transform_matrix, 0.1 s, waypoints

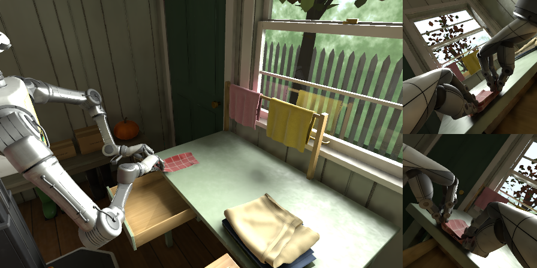R 583 -22 839, 55 22 -80, 76 26 59, 0, tips 17 43 134, 26 54 136, 7 54 136, -11 51 131. L 581 61 841, 60 -34 -73, -65 33 -69, 0, tips 17 -44 135, 26 -53 136, 9 -55 136, -12 -51 132. Base. Camera 193 -1049 1598, 48 74 -46, 83 -55 -2
right matrix: -0.337 0.761 0.554 0.583 0.941 0.259 0.216 -0.022 0.021 0.595 -0.804 0.839; gripper: 0.000; thumb: 0.017 0.043 0.134; index: 0.026 0.054 0.136; middle: 0.007 0.054 0.136; ring: -0.011 0.051 0.131
left matrix: -0.471 -0.648 0.599 0.581 -0.882 0.329 -0.337 0.061 0.021 -0.687 -0.726 0.841; gripper: 0.000; thumb: 0.017 -0.044 0.135; index: 0.026 -0.053 0.136; middle: 0.009 -0.055 0.136; ring: -0.012 -0.051 0.132
base: 0.000 0.000 0.000

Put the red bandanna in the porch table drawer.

right matrix: -0.344 0.775 0.530 0.578 0.939 0.268 0.217 -0.031 0.026 0.573 -0.819 0.869; thumb: 0.023 0.083 0.111; index: 0.018 0.030 0.123; middle: 0.005 0.039 0.128; ring: -0.011 0.052 0.131
left matrix: -0.463 -0.669 0.581 0.571 -0.886 0.324 -0.332 0.056 0.034 -0.669 -0.743 0.876; thumb: 0.024 -0.088 0.110; index: 0.017 -0.029 0.123; middle: 0.005 -0.040 0.128
base: 0.000 -0.001 0.001
